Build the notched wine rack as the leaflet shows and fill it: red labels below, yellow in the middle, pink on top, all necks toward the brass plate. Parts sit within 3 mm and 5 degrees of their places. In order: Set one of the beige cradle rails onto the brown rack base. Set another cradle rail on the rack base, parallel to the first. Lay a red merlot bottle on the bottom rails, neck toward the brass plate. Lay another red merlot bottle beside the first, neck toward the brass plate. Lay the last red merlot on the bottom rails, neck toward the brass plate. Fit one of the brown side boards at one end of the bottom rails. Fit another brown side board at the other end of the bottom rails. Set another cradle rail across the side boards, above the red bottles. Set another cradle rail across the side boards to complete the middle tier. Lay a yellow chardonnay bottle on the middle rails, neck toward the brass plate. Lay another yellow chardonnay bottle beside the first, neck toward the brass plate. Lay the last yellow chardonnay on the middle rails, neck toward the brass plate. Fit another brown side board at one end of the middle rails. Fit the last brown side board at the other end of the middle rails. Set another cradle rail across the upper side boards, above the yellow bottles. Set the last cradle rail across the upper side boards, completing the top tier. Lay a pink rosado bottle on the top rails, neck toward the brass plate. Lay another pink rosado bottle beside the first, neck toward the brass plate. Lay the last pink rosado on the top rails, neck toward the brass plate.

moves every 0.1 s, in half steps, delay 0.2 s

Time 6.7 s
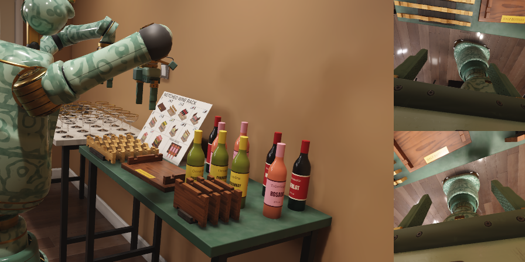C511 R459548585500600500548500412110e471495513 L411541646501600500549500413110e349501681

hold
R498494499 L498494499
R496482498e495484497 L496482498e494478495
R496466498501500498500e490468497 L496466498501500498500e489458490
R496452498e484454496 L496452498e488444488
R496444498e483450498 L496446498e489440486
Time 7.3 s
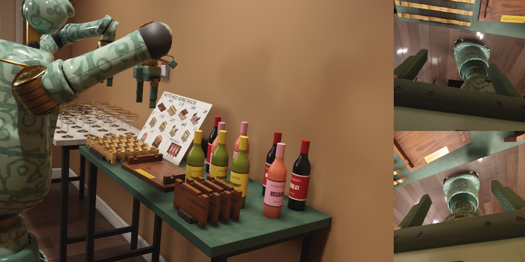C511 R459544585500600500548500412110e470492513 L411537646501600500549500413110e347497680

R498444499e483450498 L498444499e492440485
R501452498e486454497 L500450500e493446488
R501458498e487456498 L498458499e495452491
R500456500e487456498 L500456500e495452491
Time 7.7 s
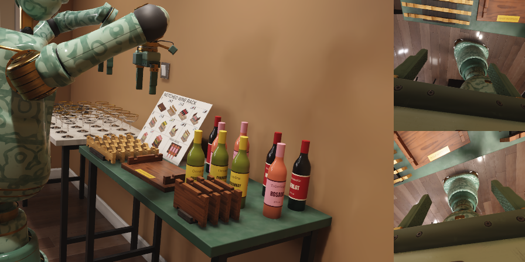C511 R459533585500600500548500412110e466482512 L410526646501600500549500413110e346485677

R500456500e487456500 L500458500e495452491
R500460500e489458499 L500458500e495454491
R500460500e489458499 L500458500e495454491
R500460500e491458500 L500460500e497454492
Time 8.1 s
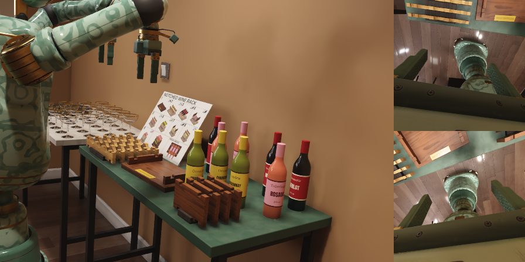C511 R459524585500600500548500412110e464472512 L410517646501600500549500413110e345475675

R500464500e491460500 L500464500e496454494
R500474500499500502500e495466502 L500474500e498460495
L502486501e499478497
L502498501499500502500e501492498
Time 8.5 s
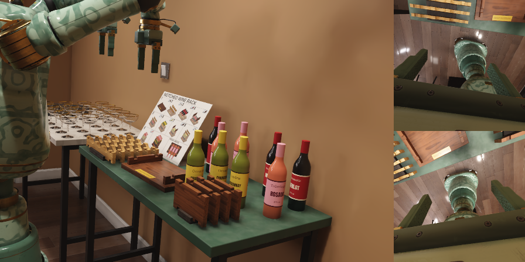C511 R459517585500600500548500412110e462464512 L410510646501600500549500413110e344466674

hold
hold
L496496498
R499496497 L496496498501500498460
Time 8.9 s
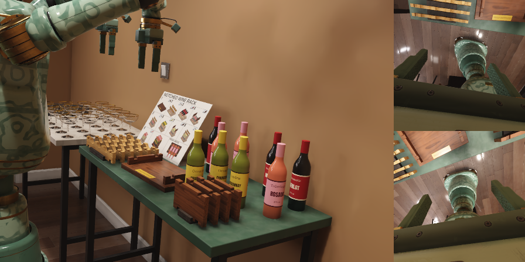C511 R459517585499600500548500412110e462464512 L411510647500600500549500413110e344465674

R497496492502502501500 L498498499501500498460
R493496483501506503500 L500500500500500500460
R485492463504510506500 L500498500500500500460
R479488443506516510500 L499498497500500500463
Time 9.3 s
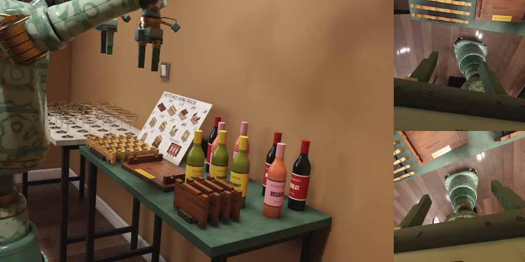C511 R458517583498600500547501412110e462464510 L411510646501600500549499413066e344465674

R472482421507522512500 L499498497
R467480405509526513500
R466480398509528513500
R467482395507528512500
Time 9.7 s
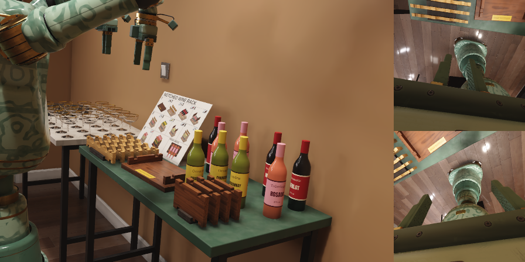C511 R453514569491599506533509406110e464466493 L411510646501600500549499413029e344465674

R473486393504526511500
R481490390498522508500
R486492388493520505500
R489494387489518504500
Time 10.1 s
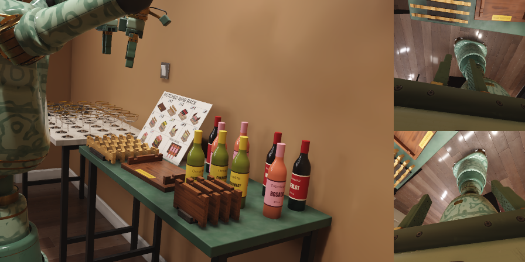C511 R448511547486598512515514402110e460472469 L411510646501600500549499413029e344465674

R492496398488514501500
R494498412490512502500
R495498437492508503500
R497498461495506502500
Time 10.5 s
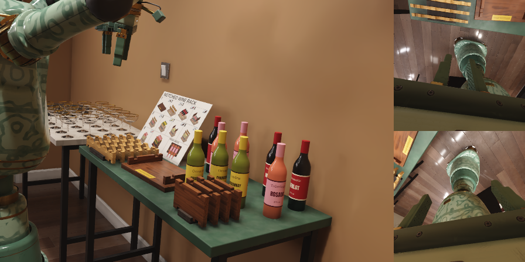C511 R447510526486599508503509400110e453478452 L411510646501600500549499413029e344465674

R499498479
hold
hold
hold
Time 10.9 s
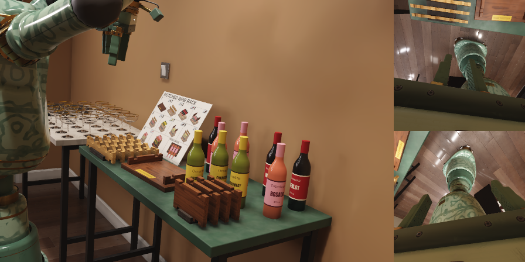C511 R446510520485599507501507400110e450480448 L411510646501600500549499413029e344465674

hold
L502504501500502500500
L506512501498508499500
L513524502494516499500
L517536502490524497500
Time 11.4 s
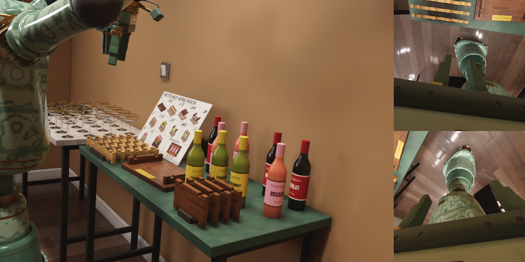C511 R446510520485599506501507400110e450480448 L411511646501600499547499412029e344465674

L522548504489532495500
L525558508487536494500
L525568508488540492500
L527578509487544489500
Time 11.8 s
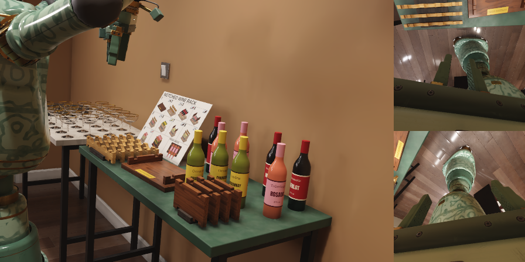C511 R446510520485599506501507400110e450480448 L416520647502600491527491404029e347474677

L523588512487548487500
L520596514487550485500
L513602518491550482500e488584514
L508604520493548479500e486588511
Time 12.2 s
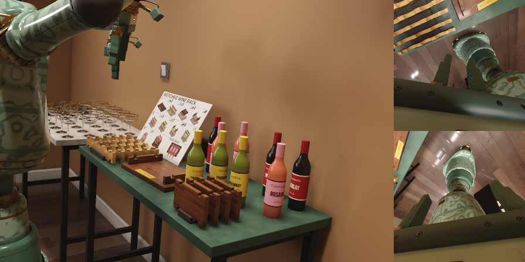C511 R446510520485599506501507400110e450480448 L421538650506598480493481402029e348488681

L499608524495548479500e474584507
L491608527499548479500e470576503
L482606527503546481500e467568499
L475602528506542483500e466560497
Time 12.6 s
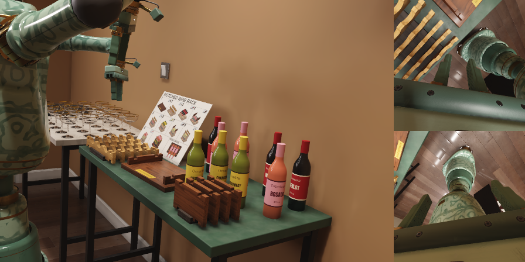C511 R446510521485599506501507400110e450480448 L422560655512596474457481412029e344505683

L471594528508540484500e462552495
L467584526510536485500e461544494
L466576523508532488500e463536493
L467564522509528491500e468528493
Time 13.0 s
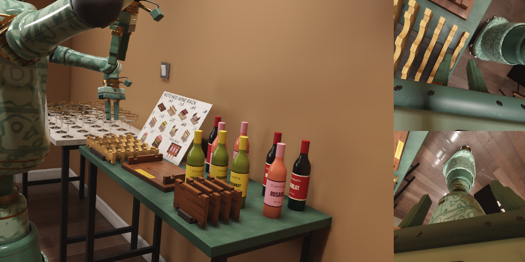C511 R446510520485599506501507400110e450480448 L417580660515595474432491427029e337517682

L469550518508524493500e474520494
L476536513507518495500e482514496
L484524510504512497500e488508496
L491512505503506499500
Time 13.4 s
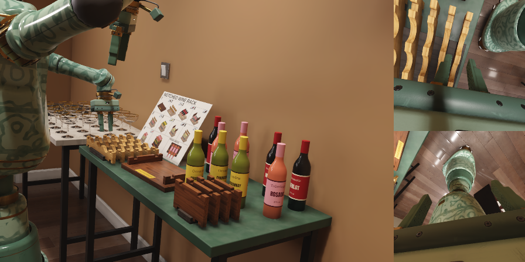C511 R446510520485599506501507400110e450480448 L411591664516596477420499440029e331521680

hold
hold
hold
hold
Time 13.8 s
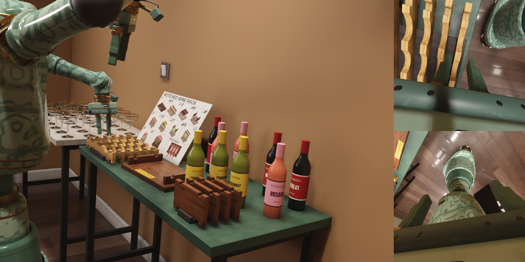C511 R446510520485599506501507400110e450480448 L410593665516596478418500442029e331522680

L502508496
L503522495
L505542494498500499500
L506556492
L505564494
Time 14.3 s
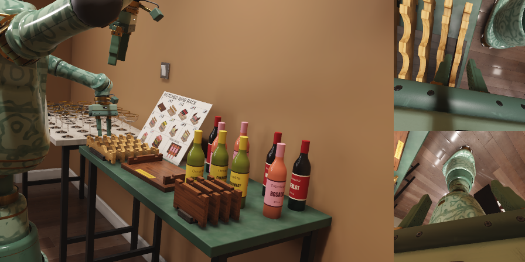C511 R446510520485599506501507400110e450480448 L410597664516596477419500442029e332524680

L502564496
L499550497
L498532499
hold
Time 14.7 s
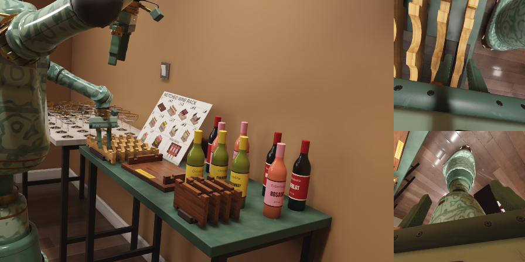C511 R446510520485599506501507400110e450480448 L411610663516596476419500442029e335530678

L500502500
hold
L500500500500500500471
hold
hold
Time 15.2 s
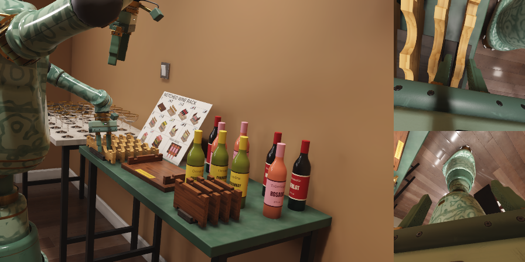C511 R446510520485599506501507400110e450480448 L411612663517596477419500442029e335531677

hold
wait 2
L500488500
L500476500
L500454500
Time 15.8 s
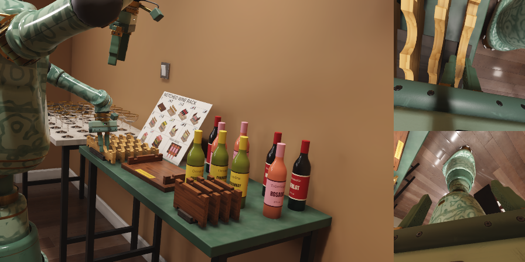C511 R446510520485599506501507400110e450480448 L411611663517596477419500442014e335531677

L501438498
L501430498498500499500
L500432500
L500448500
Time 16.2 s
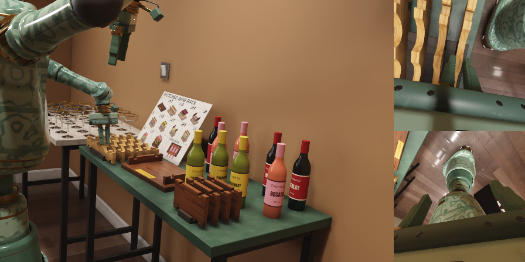C511 R446510520485599506501507400110e450480448 L411602663517596477419500442007e334527679

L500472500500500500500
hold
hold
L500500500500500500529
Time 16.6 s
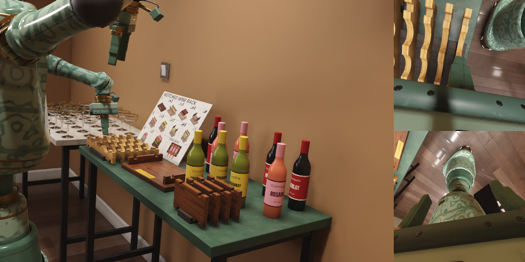C511 R446510520485599506501507400110e450480448 L411593663517596477419501442000e332523680

L498506499
L498512499
L497520501
L499522502
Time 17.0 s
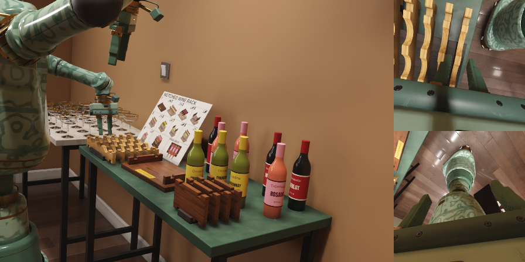C511 R446510520485599506501507400110e450480448 L411594663517596477419501442029e332523680

L499522502
L498516499
L498510499
hold
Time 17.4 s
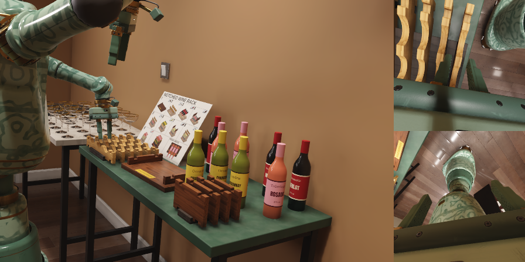C511 R446510520485599506501507400110e450480448 L411599663517596477419500442029e332525679

hold
hold
L500504500
L500512500
L500526500
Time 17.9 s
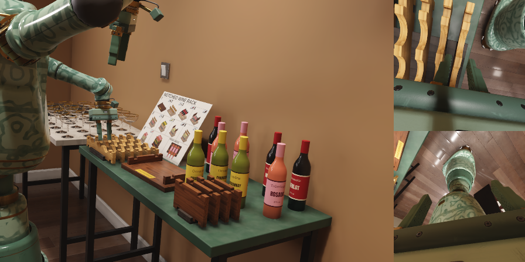C511 R446510520485599506501507400110e450480448 L411599664517596477419501442029e332525679

L500538500499502502500
L498544499
L498542499502500501500
L498532499
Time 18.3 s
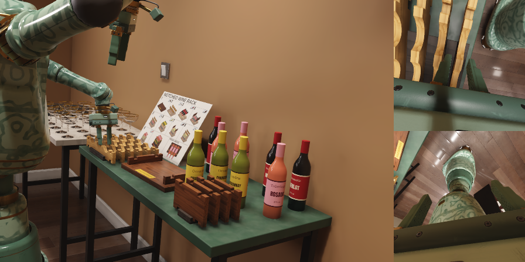C511 R446510520485599506501507400110e450480448 L411607664516596476418500442029e334529678

L500520500
L500508500
hold
hold
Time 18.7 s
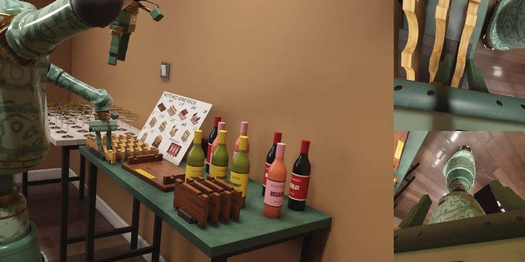C511 R446510520485599506501507400110e450480448 L411612664516596477419500442029e335531677

L498500499500500500471
hold
hold
L500500500
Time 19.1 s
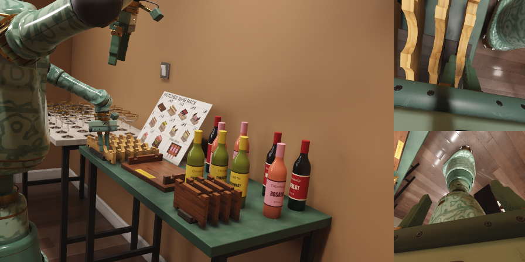C511 R446510520485599506501507400110e450480448 L411612663516596477419500442014e335531677

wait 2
L500490500
L500476500
L500454500
L500436500
L502428501
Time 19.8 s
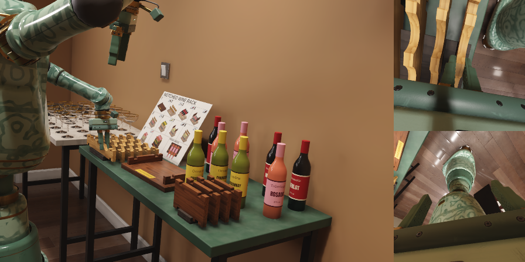C511 R446510521485599506501507400110e450480448 L411607664516596477419500442014e334529678

L502430501
L501446498
L498466499
L500484500
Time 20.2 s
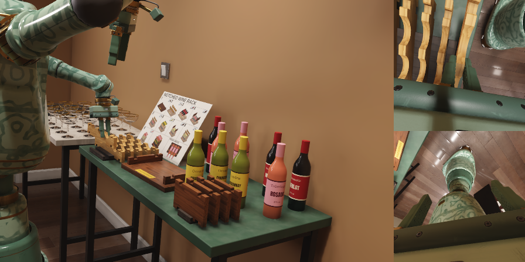C511 R446510520485599506501507400110e450480448 L411594664516596477418500442014e332523680

hold
hold
hold
B501499499
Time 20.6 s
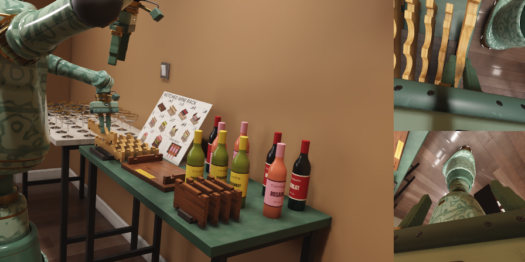C511 R446510520485599506501507400110e450480448 L411592664516596477418500442014e332523680

B504495497
B509490495
B514484492
B518479489
B521474487
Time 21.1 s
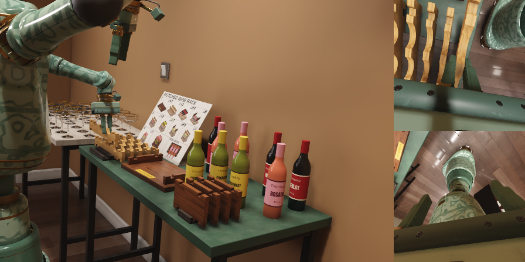C511 R449510518486599506500506400110e454480445 L415592662516596477418500443014e338523679

B524470485
B527467483
B529466482
B530464482
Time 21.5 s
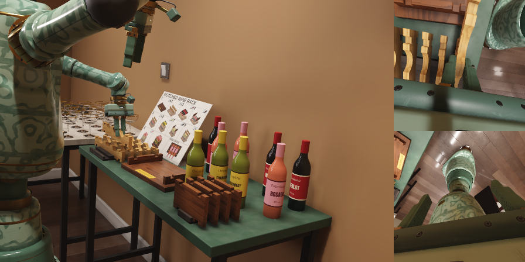C511 R461510509486599507496506400110e463480435 L434592654515596476416500446014e358523673

B530464482
B529464482
B528466482
B526469484
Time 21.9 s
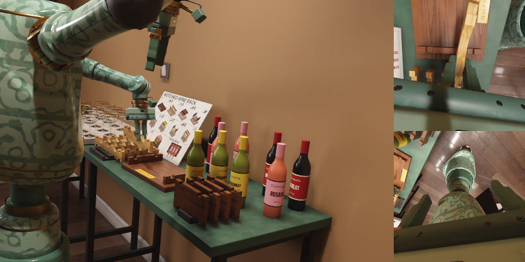C511 R478510496486599508490507401110e475480422 L457592642514596475413500451014e383523666

B523472486
B520476488
B516481490
B512486492
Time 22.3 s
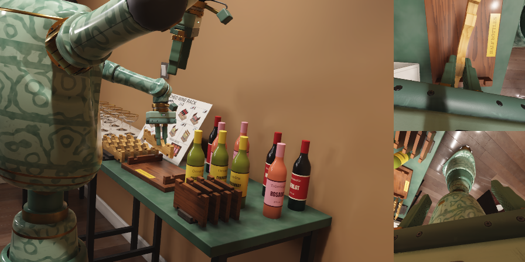C511 R491510485486599508486507401110e485480411 L477592631513596475411500455014e402523658

B507491495
hold
hold
hold
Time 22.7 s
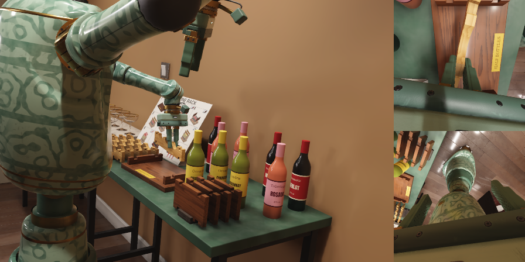C511 R496510479486599509484507402110e487480407 L485592626512596475410500457014e409523656

hold
hold
hold
L498498499
